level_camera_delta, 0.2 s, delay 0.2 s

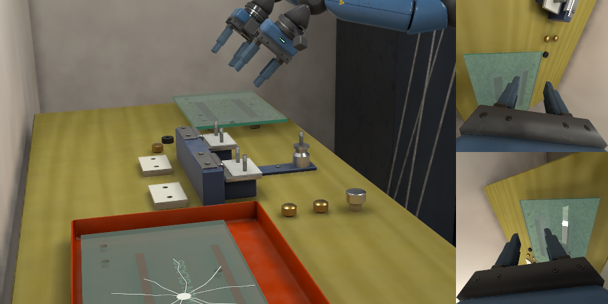R -17 309 1867, -61 74 -27, 73 66 17, 50. L 40 309 1608, -67 74 -1, -73 -66 -16, 50. Base. Camera 454, -1 30 96, 100 3 0

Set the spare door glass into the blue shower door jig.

R508504504500503506472 L508504504503504507472 B500500500
